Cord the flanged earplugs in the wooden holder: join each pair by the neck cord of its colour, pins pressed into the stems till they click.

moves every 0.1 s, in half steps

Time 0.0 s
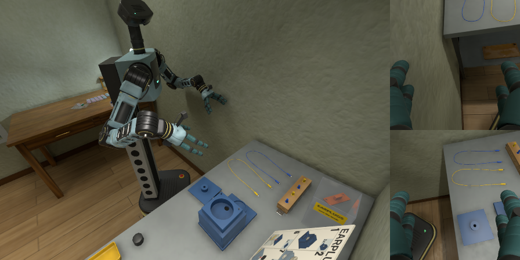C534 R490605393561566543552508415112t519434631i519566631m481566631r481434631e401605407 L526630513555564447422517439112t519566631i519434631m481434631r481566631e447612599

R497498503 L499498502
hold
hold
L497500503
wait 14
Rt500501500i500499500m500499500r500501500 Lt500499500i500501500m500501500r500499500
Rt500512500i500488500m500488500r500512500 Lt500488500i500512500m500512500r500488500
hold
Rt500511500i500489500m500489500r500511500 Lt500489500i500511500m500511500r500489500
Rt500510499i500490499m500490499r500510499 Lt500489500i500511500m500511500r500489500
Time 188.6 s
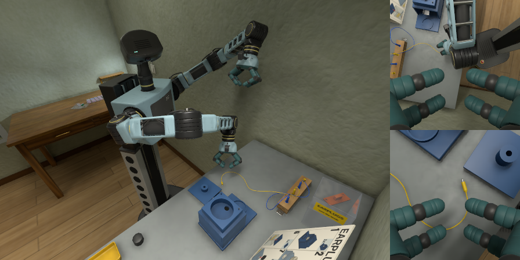C534 R525656401490588453403501523020t519482609i519518610m481518609r481482609e487575373 L544570432473591468424500565022t519519609i519481609m481481609r481519609e524556507

R472482493
R478486495
R486492499500504500500
R491496498
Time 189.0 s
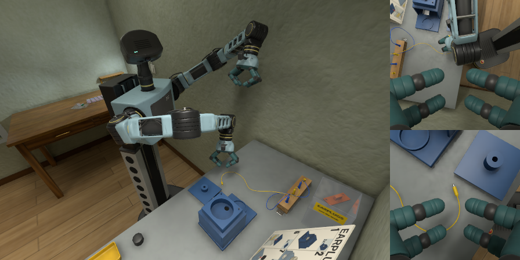C534 R522654400487588453403500526020t519482609i519518610m481518609r481482609e486573371 L544570432473591468424500565022t519519609i519481609m481481609r481519609e524556507

hold
hold
hold
R494510485500498500500
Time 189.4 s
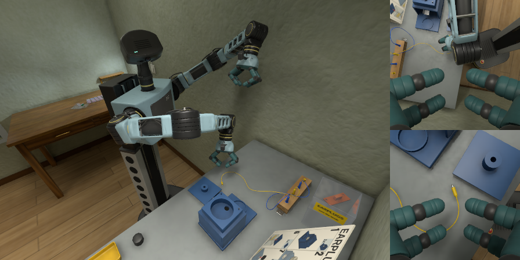C534 R521654400487588453404500527020t519482609i519518610m481518609r481482609e486573371 L544570432473591468424500565022t519519609i519481609m481481609r481519609e524556507

R490522468
R484542446500496500500
R480556430500494500500
R478562431
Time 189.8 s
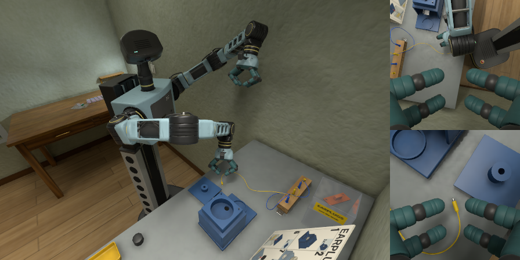C534 R519661391488588453403500525020t519482609i519518610m481518609r481482609e485574366 L544570432473591468424500565022t519519609i519481609m481481609r481519609e524556507

R481562444
R488554464e499522489
R494546482
R497528495
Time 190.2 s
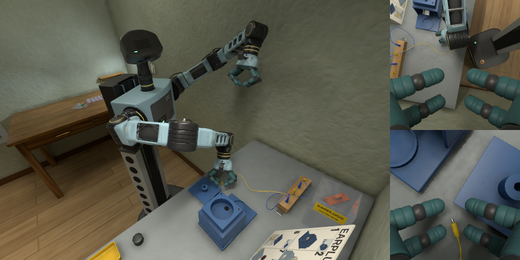C534 R518670385488587453403500524020t519482609i519518610m481518609r481482609e484578362 L544570432473591468424500565022t519519609i519481609m481481609r481519609e524556507

R497516497
hold
hold
hold
hold
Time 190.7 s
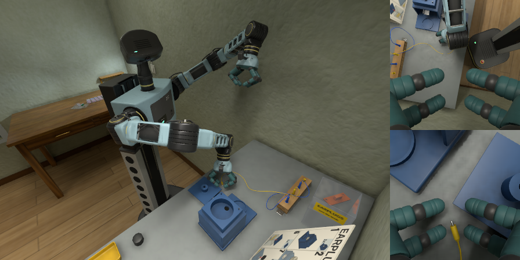C534 R518671385488587453403500524020t519482609i519518610m481518609r481482609e484579363 L544570432473591468424500565022t519519609i519481609m481481609r481519609e524556508

R499500502
R499506502
R499510502
R497512500
R497498500
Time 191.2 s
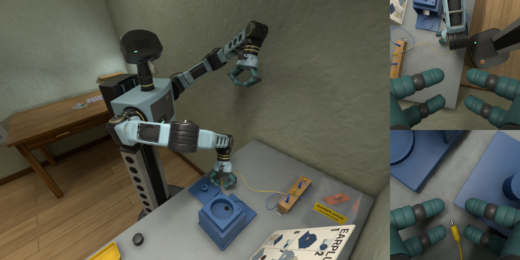C534 R518672385488588453403500524020t519482609i519518610m481518609r481482609e484579363 L544570432473591468424500565022t519519609i519481609m481481609r481519609e524556507

hold
hold
hold
hold
hold
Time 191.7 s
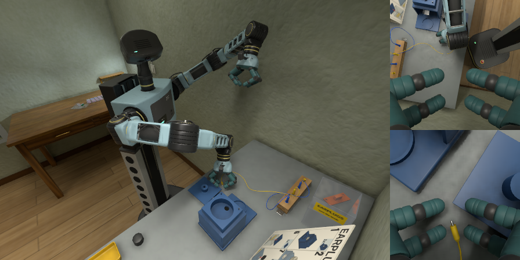C534 R518671385488588453403500524020t519482609i519518610m481518609r481482609e484579363 L544570432473591468424500565022t519519609i519481609m481481609r481519609e524556507

Rt500504500i500496500m500497500r500504500
Rt500505500i500495500m500495500r500505500
Rt500505500i500495500r500505500
Rt500505500i500495500m500495500r500505500
Rt500505500i500495500m500495500r500505500
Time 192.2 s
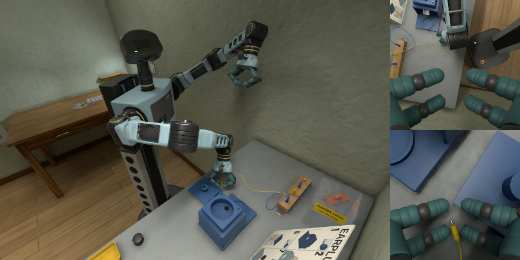C534 R518671385488588453403500524010t519487609i519513609m481513609r481487609e484579363 L544570432473591468424500565022t519519609i519481609m481481609r481519609e524556508

Rt500505500i500495500m500495500r500505500
Rt500505500i500495500m500495500r500505500
Rt500505500i500495500m500495500r500505500
Rt500501499i500499499m500500499r500501499
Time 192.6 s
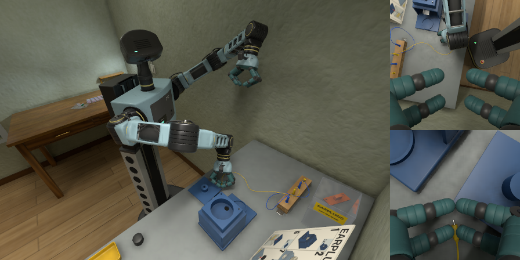C534 R518671385488588453403500524000t519493609i519508610m481509609r481492610e484579363 L544570432473591468424500565022t519519609i519481609m481481609r481519609e524556508

Rt500501499i500498498m500498498r500502498
R498498499
Rt500501498i500497497m500496497r500503497
R497496500m500497498r500503498
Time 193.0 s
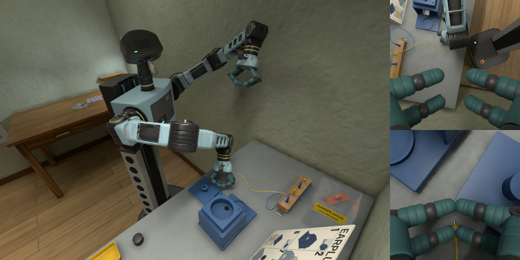C534 R518671385488588453403500524000t519494609i519507608m481508608r481492608e484579363 L544570432473591468424500565022t519519609i519481609m481481609r481519609e524556508

R497496500t500501499i500498499m500498499r500502499
R497496500t500501500
R497496500
R497496500
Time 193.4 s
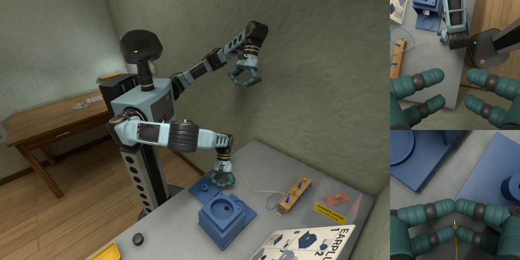C534 R518671385488588453403500524000t519494608i519507608m481508608r481493608e484579363 L544570432473591468424500565022t519519609i519481609m481481609r481519609e524556508

R498496499
R500496500
R500494500
R497494500
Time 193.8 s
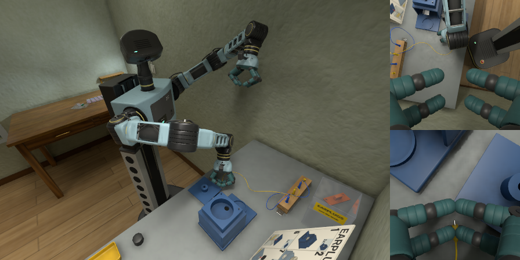C534 R518670385488588453403500524000t519494608i519507608m481508608r481493608e484579363 L544570432473591468424500565022t519519609i519481609m481481609r481519609e524556508

R497492500
R497490500
hold
hold
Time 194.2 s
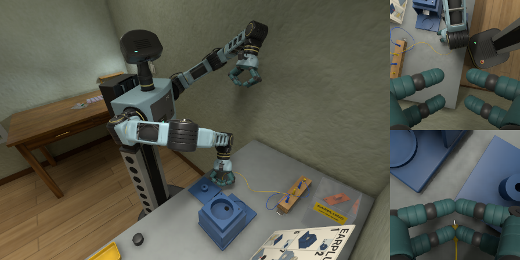C534 R518669385488588453403500524000t519494608i519507608m481508608r481493608e484578362 L544570432473591468424500565022t519519609i519481609m481481609r481519609e524556508

hold
hold
R498486499
R497476500
R497466500501502498500
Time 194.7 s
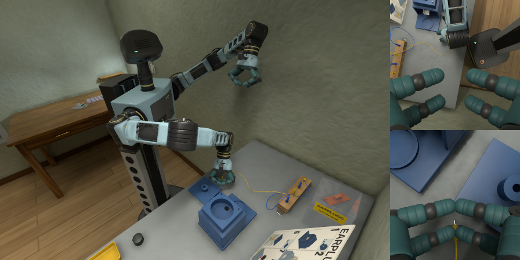C534 R518667385488588453403500524000t519494608i519507608m481508608r481493608e483577362 L544570432473591468424500565022t519519609i519481609m481481609r481519609e524556508

R497464500504504498500
R497466500507506498500
R497468500510508498500
R498470499513510497500
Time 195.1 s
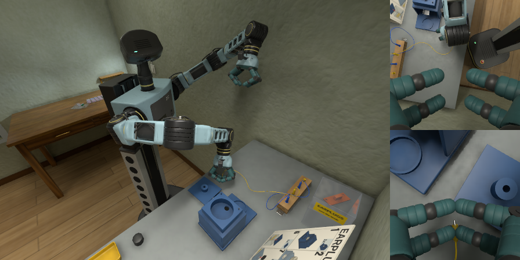C534 R518662385488589456404500527000t519494608i519507608m481508608r481493608e481574359 L544570432473591468424500565022t519519609i519481609m481481609r481519609e524556508

R497470497514512496500
R497472497514512496500
R500472497514512496500
R500472497514512496500
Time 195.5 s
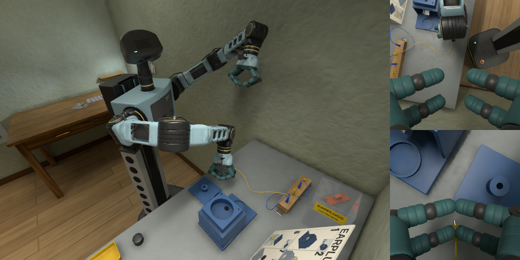C534 R517658385488592464405500533000t519494608i519507608m481508608r481493608e478572355 L544570432473591468424500565022t519519609i519481609m481481609r481519609e524556508

R499472494514512496500
R501472493515512494500
R501474493515512494500
R501474493515512494500
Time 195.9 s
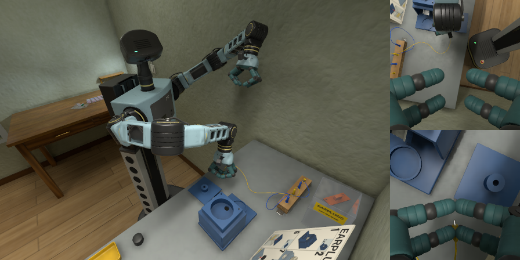C534 R518653385488595472408500539000t519494608i519507608m481508608r481493608e474570350 L544570432473591468424500565022t519519609i519481609m481481609r481519609e524556508

R502474494512512494500
R502474494512510494500
R503474493512512494500
R502474491513512493500
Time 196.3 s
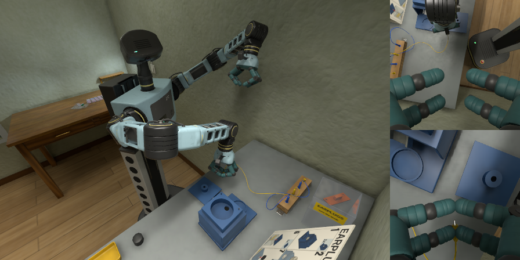C534 R519649384490597480410500545000t519494608i519507608m481508608r481493608e470569347 L544570432473591468424500565022t519519609i519481609m481481609r481519609e524556508

R503474490513512493500 L496500499
R503474490513512493500 L494504488
R505474491513510493500 L493510474
R505474491512510492500 L492518452499500502500
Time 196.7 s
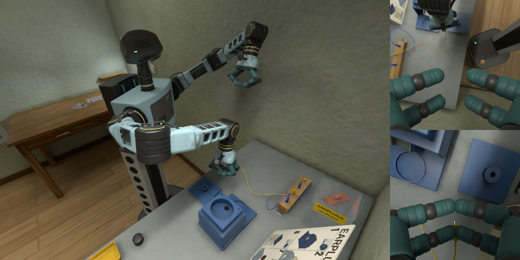C534 R519645382493599488414500550000t519494608i519507608m481508608r481493608e466569343 L544570430473591468424500565022t519519609i519481609m481481609r481519609e525556506

R505476491512512492500 L489526434495500503500
R503476493512512492500 L485544416487500510500
R503476493512512492500 L484560408479502516500
R505474491512512492500 L485576413470502525500e522560479
